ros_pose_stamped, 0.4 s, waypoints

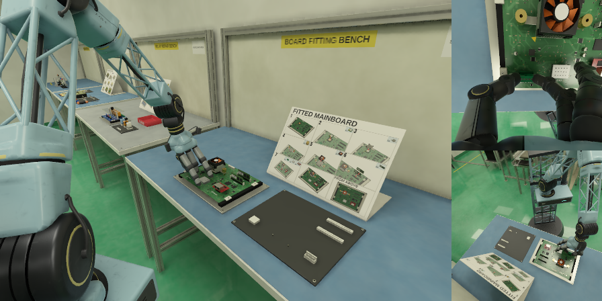R 690 58 48, 13 -14 -98, -54 -84 5, 20, tips 0 -23 175, 30 97 176, 0 20 177, -30 100 175. Base. Camera -105 -378 527, 86 30 -41, 31 -95 -5
pose: {position: {x: 0.6898, y: 0.0581, z: 0.0485}, orientation: {x: 0.955, y: -0.280, z: 0.082, w: 0.052}}
gripper: {position: 0.0203}
thumb: {thumb_x: 0.0000, thumb_y: -0.0233, thumb_z: 0.1749}
index: {index_x: 0.0303, index_y: 0.0969, index_z: 0.1757}
middle: {middle_x: 0.0000, middle_y: 0.0204, middle_z: 0.1771}
ring: {ring_x: -0.0303, ring_y: 0.0999, ring_z: 0.1747}
base: {forward: 0.0000, left: 0.0000, turn_left: 0.000}

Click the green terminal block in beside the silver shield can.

pose: {position: {x: 0.6887, y: 0.0574, z: 0.0523}, orientation: {x: 0.955, y: -0.280, z: 0.081, w: 0.052}}
gripper: {position: 0.0069}
thumb: {thumb_x: 0.0000, thumb_y: -0.0228, thumb_z: 0.1752}
index: {index_x: 0.0303, index_y: 0.0966, index_z: 0.1759}
middle: {middle_x: 0.0000, middle_y: 0.0190, middle_z: 0.1774}
ring: {ring_x: -0.0303, ring_y: 0.0998, ring_z: 0.1747}
base: {forward: -0.0001, left: 0.0000, turn_left: 0.000}
